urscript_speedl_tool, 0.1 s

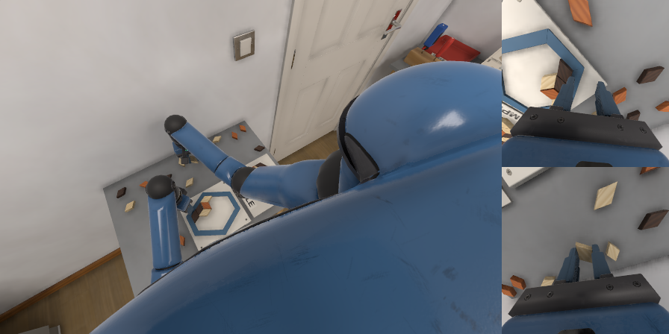R -257 746 433, 0 100 0, -93 0 -36, 26. L -262 753 209, 0 100 0, -94 0 34, 40. Base. Camera 809, 0 89 46, 100 0 0

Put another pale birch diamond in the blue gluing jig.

speedl(in_tool([0.117, -0.012, -0.002, -0.01, -0.01, -0.70]), a=5) # right
rq_move(194) # right
speedl(in_tool([0.036, 0.140, -0.004, -0.03, 0.01, -0.19]), a=5) # left
rq_move(146) # left
set_base([0.000, 0.000, 0.00])
